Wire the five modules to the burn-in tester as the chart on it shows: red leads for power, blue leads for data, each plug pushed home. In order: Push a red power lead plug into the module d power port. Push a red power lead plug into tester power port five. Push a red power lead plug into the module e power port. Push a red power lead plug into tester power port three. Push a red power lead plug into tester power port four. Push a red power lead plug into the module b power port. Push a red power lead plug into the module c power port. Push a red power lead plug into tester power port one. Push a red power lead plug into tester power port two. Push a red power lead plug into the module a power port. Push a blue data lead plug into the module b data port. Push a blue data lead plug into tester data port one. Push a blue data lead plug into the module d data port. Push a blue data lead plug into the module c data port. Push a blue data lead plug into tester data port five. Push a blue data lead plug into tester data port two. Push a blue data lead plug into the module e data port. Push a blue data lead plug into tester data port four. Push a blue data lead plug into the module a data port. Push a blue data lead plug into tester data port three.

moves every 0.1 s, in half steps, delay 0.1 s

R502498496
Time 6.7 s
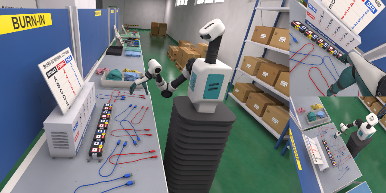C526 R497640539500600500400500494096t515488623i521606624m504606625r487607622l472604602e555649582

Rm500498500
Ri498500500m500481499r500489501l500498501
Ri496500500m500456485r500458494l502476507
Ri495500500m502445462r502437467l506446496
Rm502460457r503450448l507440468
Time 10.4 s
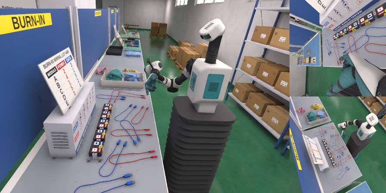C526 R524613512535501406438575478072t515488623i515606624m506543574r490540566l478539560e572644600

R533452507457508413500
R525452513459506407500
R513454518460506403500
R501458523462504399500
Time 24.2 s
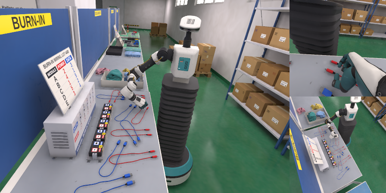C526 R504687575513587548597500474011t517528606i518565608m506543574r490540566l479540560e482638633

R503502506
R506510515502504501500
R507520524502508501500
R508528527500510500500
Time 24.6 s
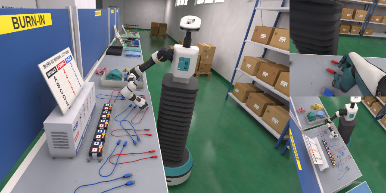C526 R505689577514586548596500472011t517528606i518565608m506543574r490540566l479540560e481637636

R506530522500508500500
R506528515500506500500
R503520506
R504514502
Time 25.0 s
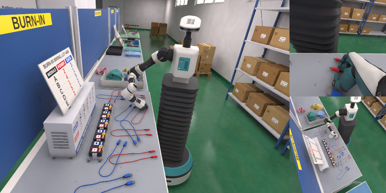C526 R506694581516586548595500468011t517528606i518565608m506543574r490540566l479540560e482637639

R503510499
R501510498t500504500i500495500
R500512500i500496501
R500514500t499504501i500496501
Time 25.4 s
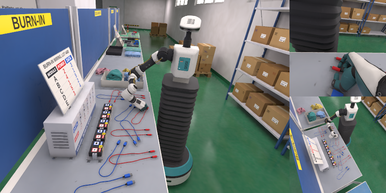C526 R506696581516586548595500468008t519530605i518563607m506543574r490540566l479540560e483638639

Rt499503501i500497501
Ri500497501
Rt498502501
Rt498503501i500497502
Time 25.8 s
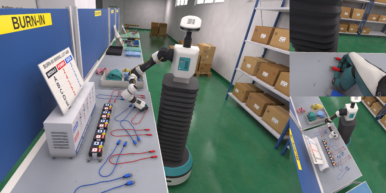C526 R506696580516587547595499468003t520533605i519560606m506543574r490540566l479540560e484639639

Ri500500502
Rt498503501i499503502
Rt498504498i500496499m500500499r500500499l500500499
Rt499510495i501490496m500500497r500500497l500500497
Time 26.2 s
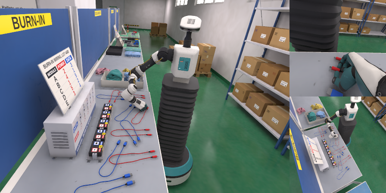C526 R506696581516587547595500468001t520535605i519560606m506543574r490540566l479540560e484639639

Rt500515492i503485493m500500497
R499508502m500500497r500500497l501500497
R499500502m500500497r500500497
R499486502m500500497r500500497l501500498
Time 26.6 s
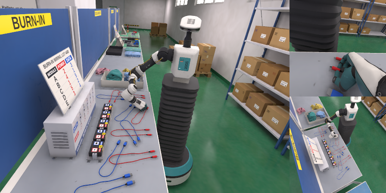C526 R506696580516587547595499468000t520537604i519558605m506543570r490540563l479540556e484639639

R499468502t500515492i503486493m500500497r500500497l500500498
R499452497500500504500t500514493i502487493m500500497r500500497l500500498
R498444492497500510500t500509496i502491496m500500497l500500498
R489454478491502520500t500506497i500493497m500500497r500501497l500501498
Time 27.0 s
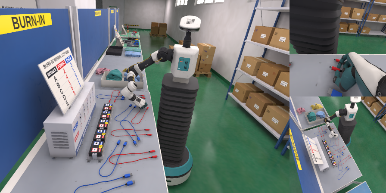C526 R505689580514587547595502468000t518537606i522558607m507544566r490540559l479540553e477630640

R476474464484504534500m500500497l500501498
R463492450477508542500m500501498
R452498442474512547500t501508496i501493496r499501499l500501499
R446496436472518546500m500501499r499502499
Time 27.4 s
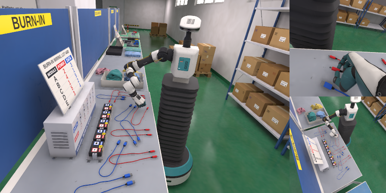C526 R497686571492594534590522462000t518536606i519558607m507544563r490541557l478541551e473625639

R444490435473520545500t502509495i502491495
R442488439473522542500t501511493i502490494
R440486440473524542500t501513492i502488493r500501500
R434484441472526539500t502514491i503487492
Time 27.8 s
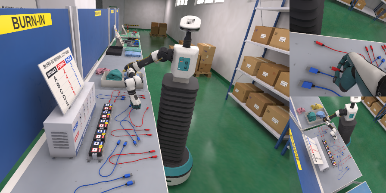C526 R485684559469593520574537444000t519537605i520558607m507545562r490542556l478542551e475628639

R434480441472528539500t502516491i502485491
R432476445471528537500
R432476449471528537500t502516491
R428474452471528537500
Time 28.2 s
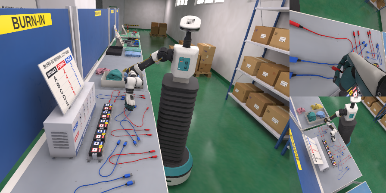C526 R471680547450586510553539425000t519537605i518557607m507545562r490543556l478542551e480635638

R429472454469530536500
R425472457467528535500
R426472460467528535500
R425472462466526536500
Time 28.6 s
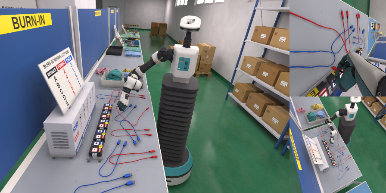C526 R455674539434575504528531409000t519537605i518557607m507545562r490543556l478542551e486642635

R425474462466526538500
R428482461465522540500
R432492458465516540500
R442506459469510536500
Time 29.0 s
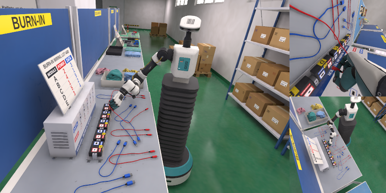C526 R440670531418557500508512401000t519537605i518557607m507545562r490543556l478542551e494650630

R454520463475504530500
R471530473485500519500
R484530484492498511500
R494520494t501515492i503486492
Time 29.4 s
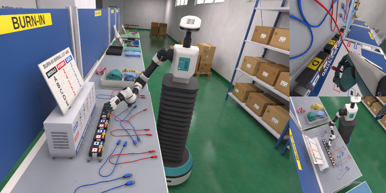C526 R433673525411545495506501400000t519537605i518557607m507545562r490543556l478542551e498653626

Rt500510495i502490495r500501499
Rt499507497i501492497l500501499
hold
R500498500
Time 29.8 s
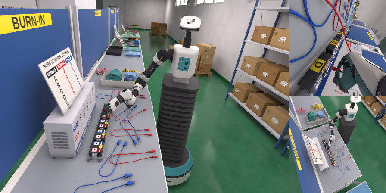C526 R433676525410544494506500400000t518537606i518558608m507545562r490544555l478542550e499654625

Rt501508496
hold
hold
R503496499493500505500
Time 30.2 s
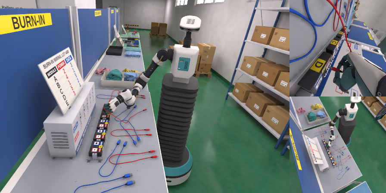C526 R432676525410544495506500400000t518537606i518557608m507545562r490544555l478543550e499654625

R504498497488500509500
R504504497489500508500
R504506497
R503506499
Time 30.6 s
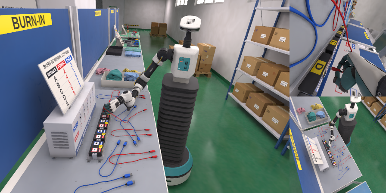C526 R432676524408539492506494400000t518537606i518557608m507545562r490544555l478543550e500655626

R503506499
R501506498
R503506499
R502506501
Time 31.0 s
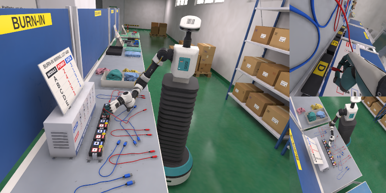C526 R433678524408539492506494400000t517537606i518557608m507545562r490544555l478543550e501655626

Rt501510494i502490494l501499501
R500502500t502512493i503488493
Rt502514492i503487492
Rt502515491i501485491
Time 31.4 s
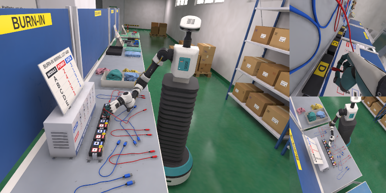C526 R433678524408539492507494400000t517537606i523558609m507545562r490544555l478542551e501655626

Rt503517490i499484489
Ri503483489
hold
Rt504513493i503487493
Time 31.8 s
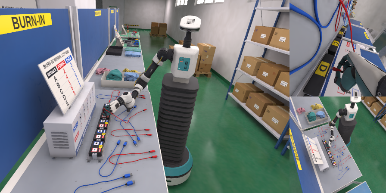C526 R432678524408539492506494400000t516537606i519557608m507545562r490544555l478542551e501655626

Rt503508496i502491495
R503498499t503509495
R504502502
R503506504t502511494i501489494
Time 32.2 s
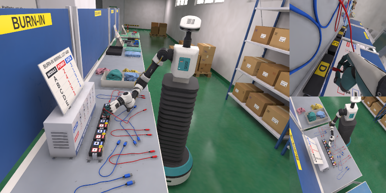C526 R433678524408539492507494400000t516537606i519557608m507545562r490544555l478542551e501655626

R503508504t503513493i501488492
R503508504t504514492i503486491
Rt504516491i503485490
Rt504517489i501483488
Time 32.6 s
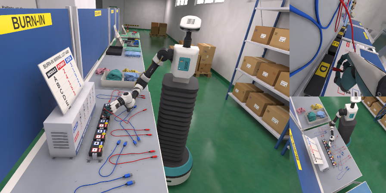C526 R433679524408539492507494400000t515537606i518558608m507545562r490544555l478542551e501655626

hold
Ri504483489
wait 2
R501508503
R501512503
